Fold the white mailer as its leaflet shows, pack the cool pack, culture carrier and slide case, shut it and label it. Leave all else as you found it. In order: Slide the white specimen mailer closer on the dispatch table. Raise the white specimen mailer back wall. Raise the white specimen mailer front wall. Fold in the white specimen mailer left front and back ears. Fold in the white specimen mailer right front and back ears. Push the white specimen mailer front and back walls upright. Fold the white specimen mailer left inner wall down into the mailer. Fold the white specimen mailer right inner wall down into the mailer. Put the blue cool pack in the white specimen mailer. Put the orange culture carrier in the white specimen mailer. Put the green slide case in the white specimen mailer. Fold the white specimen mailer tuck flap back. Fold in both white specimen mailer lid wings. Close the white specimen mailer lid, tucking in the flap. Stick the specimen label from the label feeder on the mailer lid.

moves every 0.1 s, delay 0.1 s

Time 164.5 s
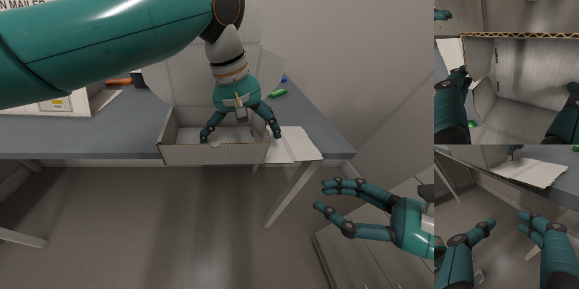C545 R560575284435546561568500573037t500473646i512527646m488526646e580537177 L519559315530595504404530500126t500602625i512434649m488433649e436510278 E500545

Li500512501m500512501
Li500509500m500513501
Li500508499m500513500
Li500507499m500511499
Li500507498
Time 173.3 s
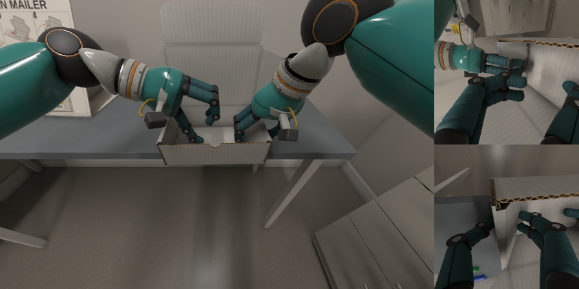C545 R525560316484595526401485492037t500472645i512528647m488525647e589527256 L505542313589545510454588511062t500597628i512518616m488518616e408527249 E500545

R506502502t500506499i500494499m500496499
R506501502t500518494i500484495m500486495
R505501501t500528487i500476491m500478491
R505501501t500526487i500476491m500477491
Rt500526488i500477492m500478492
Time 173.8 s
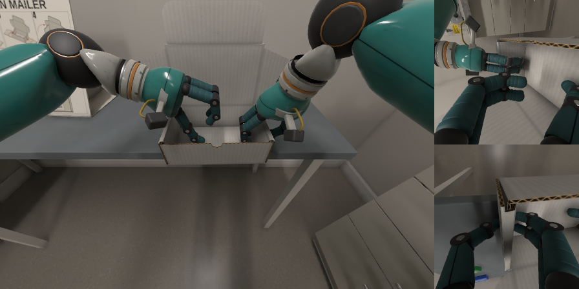C545 R528560316484595526401485492020t500482642i512520645m488518645e591527255 L505542313589544510455588511061t500596629i512518616m488518616e408527249 E500545

Rt500524488 L501508498
Rt500524488m500481493
R498499500t500524488i500486495m500484494
hold
Rt500523488i500487496m500485494
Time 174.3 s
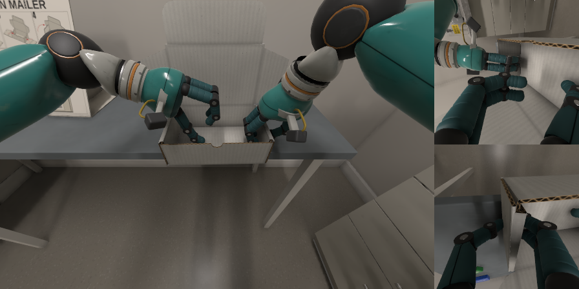C545 R529561316484595526401486493004t500488642i512509643m488509643e592527254 L505542313589544510455588512060t500595630i512518616m488518616e408527248 E500545

Rt500524487i500486495m500484493
Ri500486494m500483493
hold
hold
Rt500525485
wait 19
R496501500500501496500t500520489i500491496m500487494
R496502500500502492500t500516493i500495499m500491497
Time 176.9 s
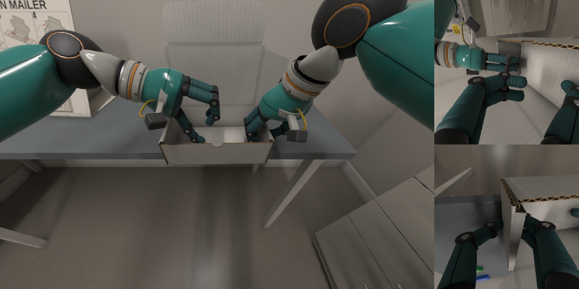C545 R529561316485595527401487493003t500489643i512509644m488509644e592527254 L505542313589544510455588512060t500595630i512518616m488518616e408527248 E500545

R496503501500503491500t500513495i500497500m500494498
R496504501500503491500t500511495i500499500m500495498
R497504501500502494500t500509496i500499500m500496499
Rt500508496i500501500m500497499
Rt500508497i500501501m500498500
